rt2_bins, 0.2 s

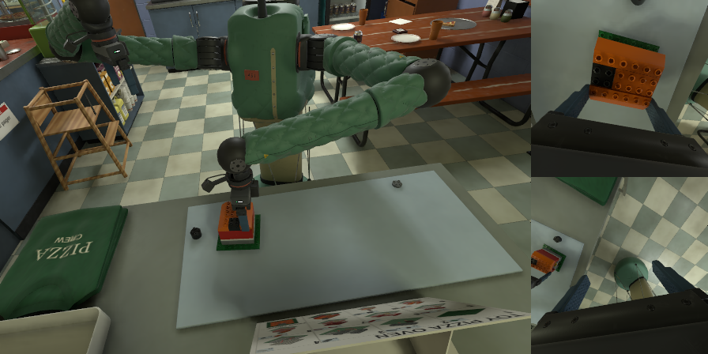R 576 -324 385, 0 0 -100, -52 -85 0, 110. L 778 69 97, 0 0 -100, -98 -19 0, 95. Base. Camera 1290 279 715, -72 -20 -66, -20 98 -8

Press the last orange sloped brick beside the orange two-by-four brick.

0 127 128 128 128 128 128 0 127 128 120 128 128 128 59 128 128 128
